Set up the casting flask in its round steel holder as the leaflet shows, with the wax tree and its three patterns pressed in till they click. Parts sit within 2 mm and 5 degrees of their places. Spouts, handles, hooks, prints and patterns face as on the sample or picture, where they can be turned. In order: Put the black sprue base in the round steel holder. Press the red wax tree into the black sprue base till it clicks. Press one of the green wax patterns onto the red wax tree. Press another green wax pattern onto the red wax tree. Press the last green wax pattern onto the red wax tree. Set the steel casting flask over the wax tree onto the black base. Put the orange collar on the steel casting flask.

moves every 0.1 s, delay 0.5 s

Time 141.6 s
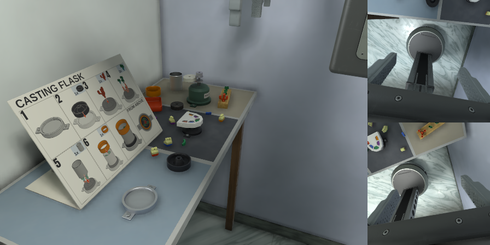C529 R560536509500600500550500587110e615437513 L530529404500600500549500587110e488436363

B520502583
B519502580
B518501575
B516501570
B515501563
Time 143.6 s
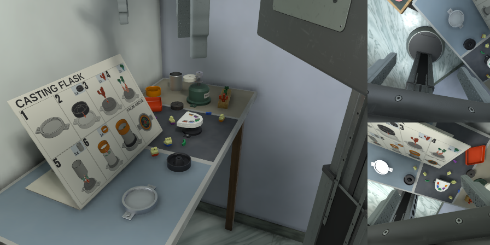C529 R460536455500600500484500599110e499437494 L502529355500600500483500599110e496436297

R500501500
R501502502499500500500
R502503503498499500500e504500504
R503503505498499500500e505499504
R504504506497499499500e506500505
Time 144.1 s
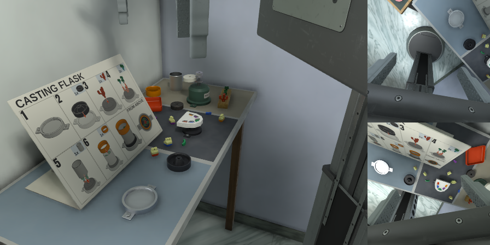C529 R459536455500600500484500599110e499437494 L502529355500600500483500599110e496436297

R505506506496499499500e507502507
R505507507496499499500e508502508
R505507507496499500500e509502509
R506508508495499500500e510503510
R508509509494499500500e512503511
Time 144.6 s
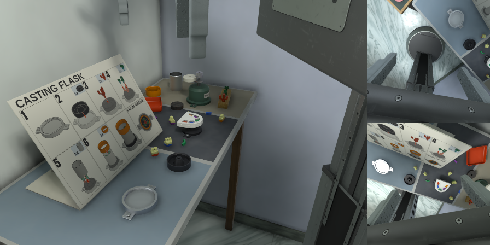C529 R460537456500600498483502599110e500437495 L502529355500600500483500599110e496436297

R509510509493499500500e513504512
R510511508493498500500e513505512
R510512508492498501500e514506513
R510513508491498501500e515507514
R511513507490499502500e516508515
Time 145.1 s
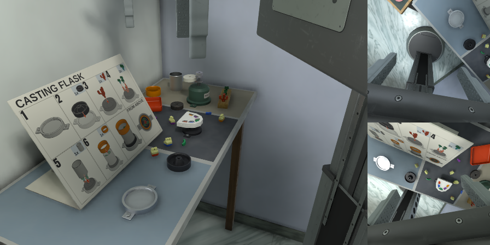C529 R462541460501600491481509598110e505438499 L502529355500600500483500599110e496436297

R513514506490499502500e517510516
R514514505489498503500e518511516
R514515504489498504500e518512515
R514515502488499505500e518513515
R514515500488499506500e518515515
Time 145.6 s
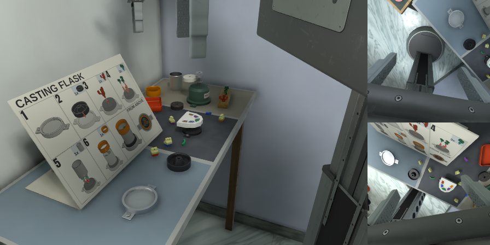C529 R467547464501597477478523595110e512441506 L502529355500600500483500599110e496436297

R514515498487499506500e518517516
R515515497487499507500e518519515
R515514495487499508500e518520515
R515514493487500509500e517521514
R515513492487500510500e516523513
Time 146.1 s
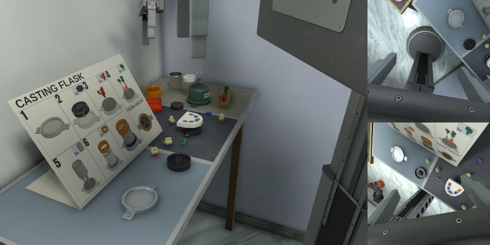C529 R474554467497591458474539588110e520447514 L502529355500600500483500599110e496436297

R514513491488501511500e516524512
R514512490488502511500e514525511
R514511489488502512500e512526510
R514510488489502512500e511528509
R514510487490503512500e512528509
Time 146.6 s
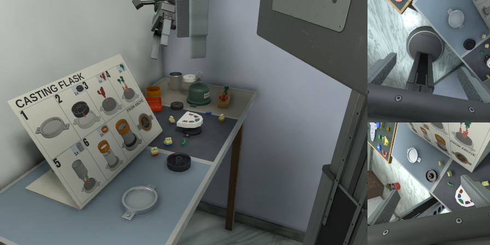C529 R481562465486578438466555577110e529457522 L502529355500600500483500599110e496436297

R513509487491504513500e510527508
R513508488493504513500e508527506
R513507489494505512500e504528504
R513506489495505512500e502528503
R514506490496505512500e500529502
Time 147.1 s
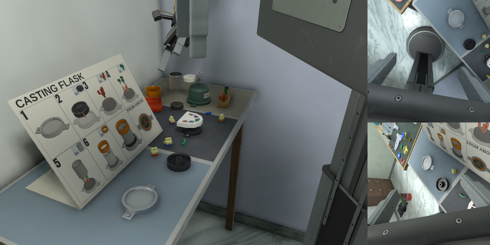C529 R488568460471559424456562565110e536470527 L502529355500600500483500599110e496436297

R513505491498505512500e500528502
R513505492498505511500e498527500 Le500500500
R512504481492507503500
R510505461479509487500
R509504443466510473500e470562487
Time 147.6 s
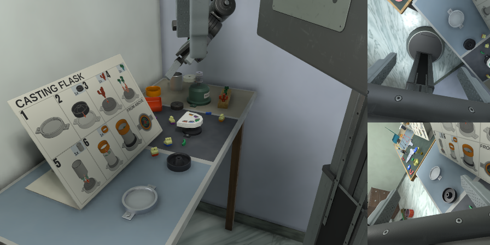C529 R495572454454540421447559561110e539484530 L502529355500600500483500599110e496436297

R509503434462507466500e468565481
R516508424470496464500e465557476
R527517423484482470500
R535520430496473479500
R539520443504470486500
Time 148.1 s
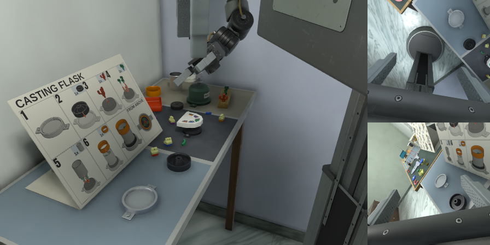C529 R501574444442526423451564558110e536501529 L502529355500600500483500599110e496436297

R541519454508469490500e470511481
R540520466510470493500e471509481
R539521477512471496500e469506480
R535522487514471499500e468504479
R529522496516472501500e469501479
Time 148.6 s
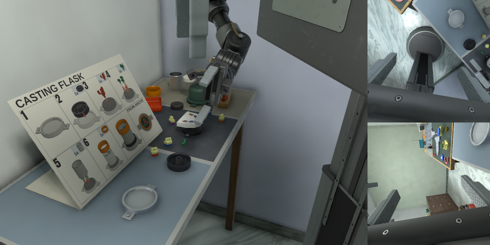C529 R512580408465519408493597523110e519527518 L502529355500600500483500599110e496436297

R522523504517474504500e469499478
R516523512518476506500e470497477
R508523517518477508500e471496477
R500522521517479510500e472494477
R492521524517480512500e473492478
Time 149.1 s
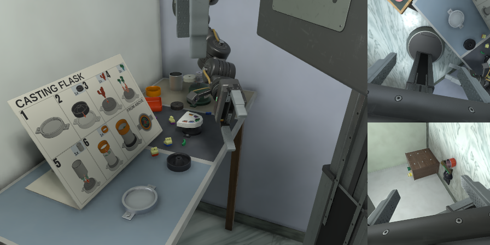C529 R532589392516537408490593536110e503532507 L502529355500600500483500599110e496436297

R486520526517481514500e474491478
R479517526516483515500e477491478
R474514525515484515500e478490479
R470510524514486515500e480489480
R467508523513487515500e481489481
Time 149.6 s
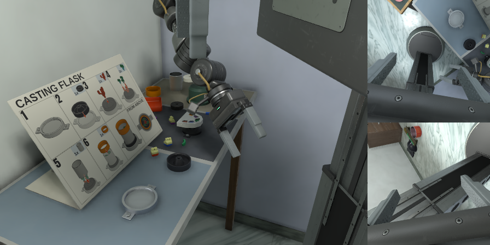C529 R539600397543563436463577551110e489531496 L502529355500600500483500599110e496436297

R466506521512488515500e482489482
R465503519510489515500e485489483
R465500517509490514500e488489484
R467498514509491513500e487490485
R469496512508492512500e489491485
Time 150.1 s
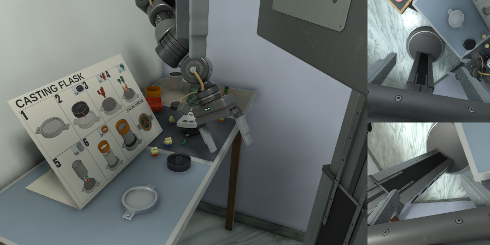C529 R528608409538586467432550553110e478527485 L502529355500600500483500599110e496436297

R471496510507493511500e490492488
R474495508505495510500e493492489
R477495506504495509500e494494491
R482495505504496507500e495496492
R486496504503497505500
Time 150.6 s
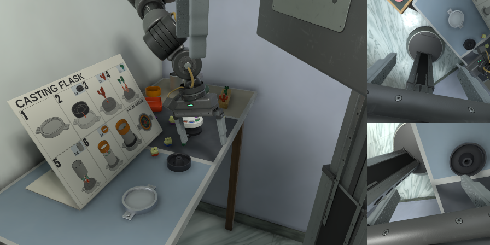C529 R511609418520597488414523545110e471521478 L502529355500600500483500599110e496436297

R490497502502498504500
R494499501
R498499501501499501500
R499500501
R500500500
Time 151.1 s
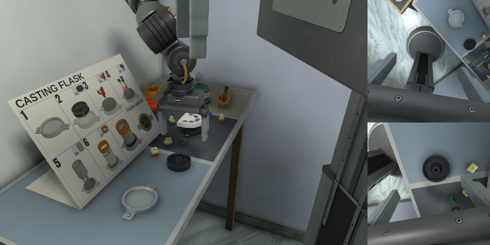C529 R499607421504600498407505537110e468518473 L502529355500600500483500599110e496436297

hold
R501500500500500500475
R501509500e501504499
R500521499e504512500
R500528499e507519502
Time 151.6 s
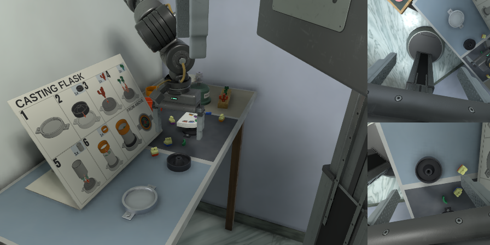C529 R496606422500600500406500535110e467517471 L502529355500600500483500599110e496436297

R500528500e509520504
R500519500
R500508500
hold
hold
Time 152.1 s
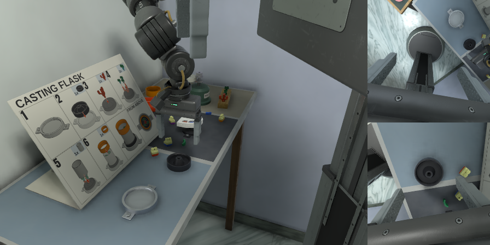C529 R496612422500600500406500535086e467519471 L502529355500600500483500599110e496436297

R500499500
hold
R500502500
R500509500
R500516499
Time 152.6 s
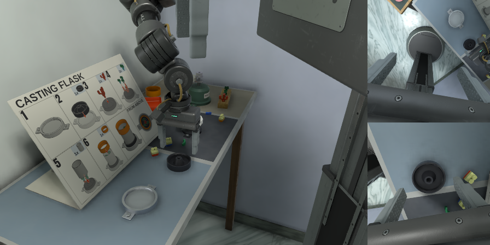C529 R496618422500600500406500535085e470525472 L502529355500600500483500599110e496436297

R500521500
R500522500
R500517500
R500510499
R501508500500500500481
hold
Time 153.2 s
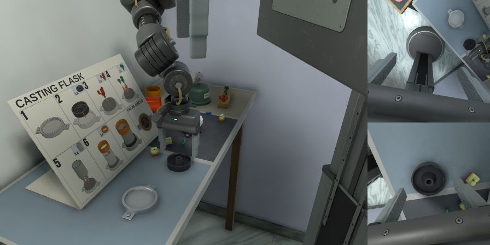C529 R496621422500600500406500535085e471527472 L502529355500600500483500599110e496436297

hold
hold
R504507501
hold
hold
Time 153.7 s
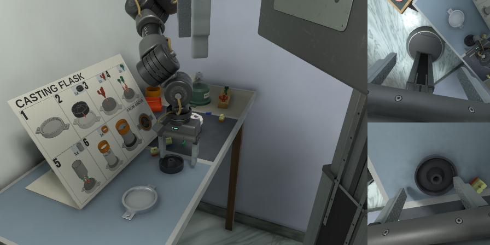C529 R495627422498600501407497535085e473531472 L503529355500600500483500599110e496436297

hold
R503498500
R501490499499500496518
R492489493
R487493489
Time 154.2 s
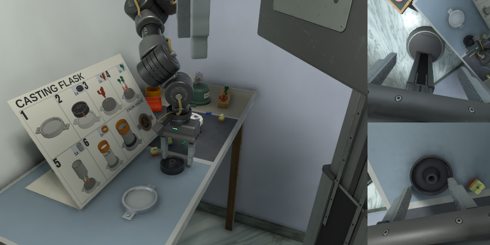C529 R495627421496600501406496535066e473531472 L503529355500600500483500599110e496436297

R489498490
hold
hold
hold
hold
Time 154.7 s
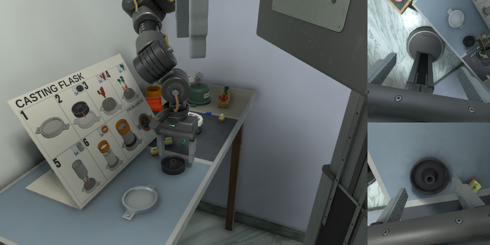C529 R493624420499600500406499535084e472529472 L502529355500600500483500599110e496436297

hold
hold
R502505499e500502499
R503511499e501505498
R502513500
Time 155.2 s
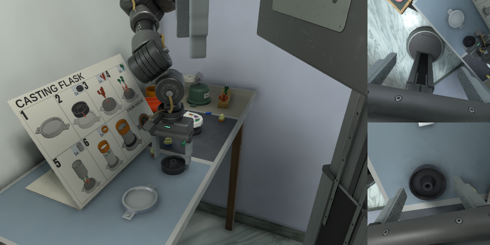C529 R491624418500600500406500535084e471529470 L502529355500600500483500599110e496436297

R501510500
R500506500
R500502500
hold
R500499500500500500482
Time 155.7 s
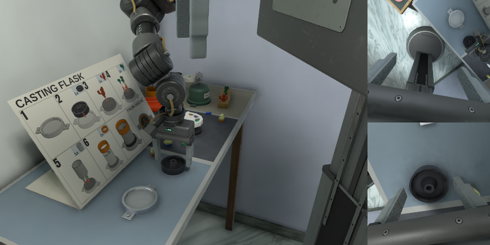C529 R492627418500600500406500535084e471530470 L502529355500600500483500599110e496436297

hold
R500500500
hold
hold
hold
R499488497500500500495
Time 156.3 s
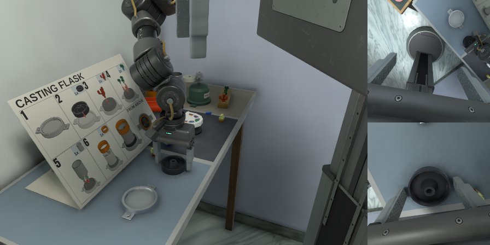C529 R492629418500600500406500535084e472531469 L502529355500600500483500599110e496436297

R496476493
R488468479
R481468466
R474473454
R472482450e483484453
R471494449e488491453
